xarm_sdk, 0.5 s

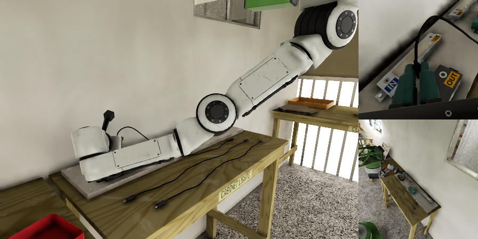R 881 280 119, 53 -74 -40, -81 -58 0, 11. Base. Camera 245 740 416, 59 -77 -26, -79 -61 0
arm.set_servo_cartesian([881.0, 279.9, 119.4, 179.7, -66.1, -54.1])
arm.set_gripper_position(102)
base.move(0.0, 0.0, 0.0)

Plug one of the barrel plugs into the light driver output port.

arm.set_servo_cartesian([874.2, 264.8, 115.9, 179.7, -66.1, -53.8])
arm.set_gripper_position(0)
base.move(0.1, -0.1, 0.0)
